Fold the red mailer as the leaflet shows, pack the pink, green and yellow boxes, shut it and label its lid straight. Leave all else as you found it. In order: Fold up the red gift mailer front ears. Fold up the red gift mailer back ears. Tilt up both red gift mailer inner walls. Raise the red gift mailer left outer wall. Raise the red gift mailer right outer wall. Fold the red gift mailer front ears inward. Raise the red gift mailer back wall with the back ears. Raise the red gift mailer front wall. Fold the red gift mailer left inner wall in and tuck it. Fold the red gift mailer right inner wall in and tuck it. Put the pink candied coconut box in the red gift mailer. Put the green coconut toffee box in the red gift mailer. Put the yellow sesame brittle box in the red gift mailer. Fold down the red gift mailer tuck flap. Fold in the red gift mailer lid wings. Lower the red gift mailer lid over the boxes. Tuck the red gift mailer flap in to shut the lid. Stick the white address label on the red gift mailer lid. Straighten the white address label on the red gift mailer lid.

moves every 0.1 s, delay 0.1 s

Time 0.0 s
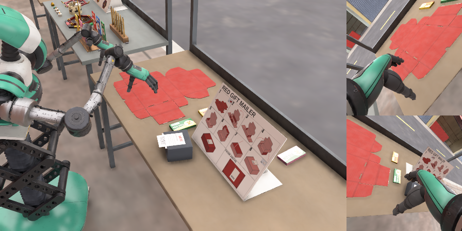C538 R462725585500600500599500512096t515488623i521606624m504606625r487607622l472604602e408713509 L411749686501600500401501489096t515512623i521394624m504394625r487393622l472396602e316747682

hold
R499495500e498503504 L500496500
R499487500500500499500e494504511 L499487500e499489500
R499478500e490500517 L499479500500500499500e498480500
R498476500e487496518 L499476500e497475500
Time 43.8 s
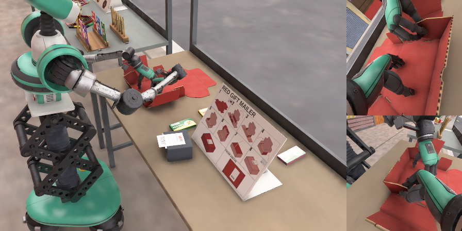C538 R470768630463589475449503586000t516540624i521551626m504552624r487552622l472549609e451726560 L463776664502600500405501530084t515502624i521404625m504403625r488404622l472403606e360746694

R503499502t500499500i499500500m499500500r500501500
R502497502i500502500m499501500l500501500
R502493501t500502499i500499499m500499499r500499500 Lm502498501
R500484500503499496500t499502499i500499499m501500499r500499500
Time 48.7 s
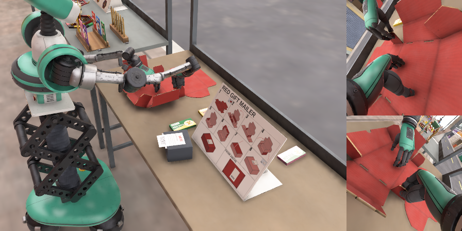C538 R503766646500600501442499581000t515540624i521552625m502551625r487548622l472549609e454711580 L463776664502600500405502530085t515503624i521404625m504403625r488404622l472403606e360746694

R501500500 Lm501505502
hold
hold
R497499501502502495500e501515474 Lt499493501
R493499502505504490500 Lm501505501
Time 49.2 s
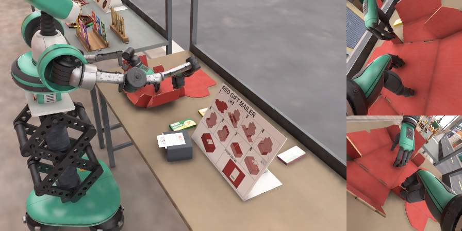C538 R503766646500600500442499581000t516540624i522552625m502550625r487548622l472549609e454711580 L463776664502600500405502530084t515503624i521404625m504403626r488404622l472403606e360746694

R489499501507505487500
R487500502509505485500
R485501502510505484500
R485502500510504484500 Lt499493501
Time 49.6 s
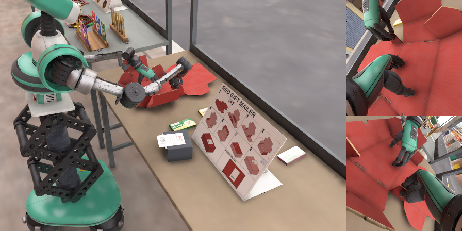C538 R500766647517598508447502585000t515539624i522551625m502551625r486550623l472549609e453722562 L463776664502600500405502530084t515503624i521404625m504404625r488404622l472403606e360746694

R486503498510503484500t504534482i497482491r503490495
R487503496510501483500 Lm501505501
R487504495510500484500 Lt499492501
R488505495509500485500
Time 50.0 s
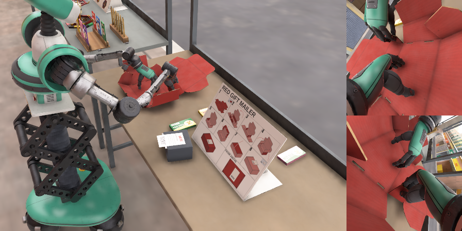C538 R495765647540589520451502587000t514540624i522551625m502551625r486551623l472549609e447729547 L463776664502600500405502530084t515503624i521404625m504404625r488404622l472403606e360746694

R488506495507500488500
R488506495
R488507495
R489509494498499503500 Lt499492501
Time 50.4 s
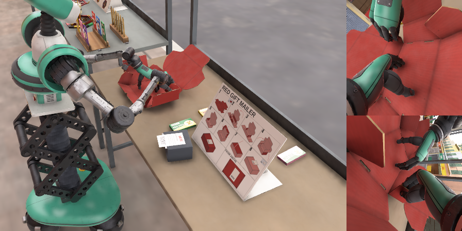C538 R491766645555579528451502587000t514540624i522552625m502551625r486551623l472549609e442732537 L463776664502600500405502530084t515503624i521404625m504404625r488404622l472403606e360746694

R489511493496499506500 Lt500492501
R490514492495498508500
R491516491494498508500 Lt501492501
R493518490493497509500t507533483i498480490m503490495r502492496l501498499
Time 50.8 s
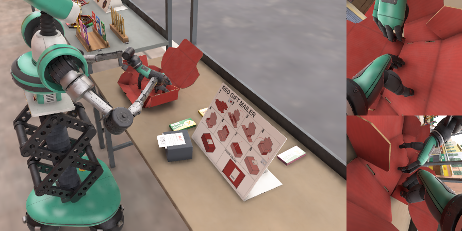C538 R487767643551581527450503586000t513540624i521553625m502551625r487549622l472549609e442732535 L463776664502600500405502531083t514502624i521404625m505405625r488404622l472403606e360746694

R495519490492497510500 Lm500503501
R498520491493497509500
R499521493495498507500m500491496r502494497 Lt502493501
R499522494 Lt502494501m499504501
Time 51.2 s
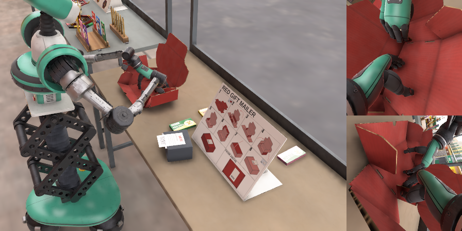C538 R484770639543587523446504584000t514540623i520553626m506551625r487547621l473548608e443731535 L463776664502600500405502531082t514501625i521404625m505404625r488404622l472403606e360746694

R500521495497501503500i499479489m499492496r501496498
hold
R504512498 Lt503495500
hold
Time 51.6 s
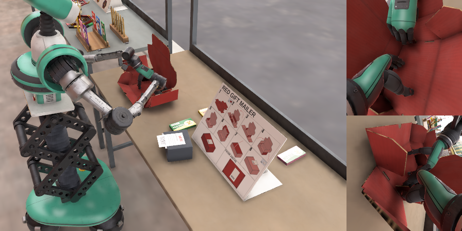C538 R482774638540589522445505584000t515540624i521553626m505551624r488547621l473547608e442732534 L463776664502600500405502531082t513501625i521404625m504404625r488404622l472403606e360746694

Lt504495500
L499502501t504495501
L499480502
L497460501500496502500t501501501i500498500m500503500r500498500l500499499
L490456497500488502500t499506500m500497499
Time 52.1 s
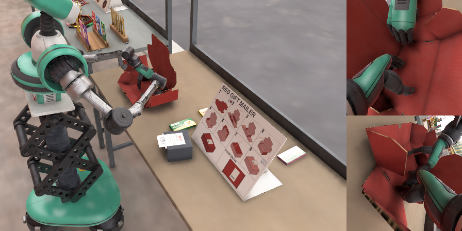C538 R482774638540589521445504584000t515540624i521553625m505551624r487547621l473547608e442732534 L462774664501600500405501531077t517497625i521404625m504407626r488404622l472403606e360746694

R503510498 L483470492500481504500t498506499m500495499
L479485489500477505500t498506499i500499500m500495499r500498500l500496498
Rt506532483i498478489 L479493488500476505500t499505499i500497500m500495500r500497500l499495498
L478498488500475504500
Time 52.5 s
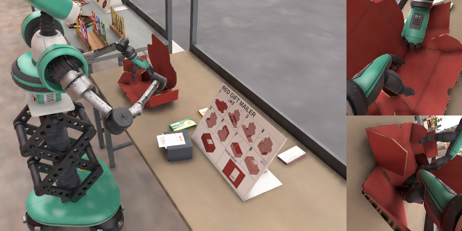C538 R483774638540589521446505584000t515540624i521553625m505551624r487547621l473547608e442732534 L456761662497600500400497508086t516503624i521402625m504403625r488402622l473405607e361746694

L478498488500475504500t500503500m500497500r500498500l499496498
L477499487500475505500i500499500m500498500r500498500l500497499
L479504487500477504500t500502500i500498500m500498500r500498500
L483523488500482502500l500498499
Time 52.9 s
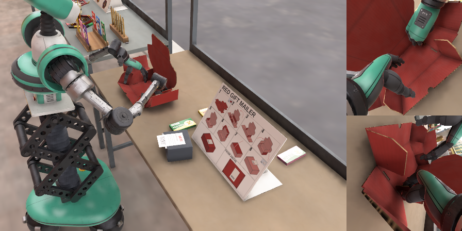C538 R483774638540589521445505584000t515540623i521553626m505551624r487547621l473547608e442732534 L446760657493600497404492474094t515508624i521399625m504399625r487399622l472400605e360749688

L487536489501488500500t500503499i500497500m500497500r500497500l500497499
L492535494502494497500
L500524498502498496500t500499500i500501500m501500500r500500499l500501500
L510516505500500500500t500499501m500501500r500501500
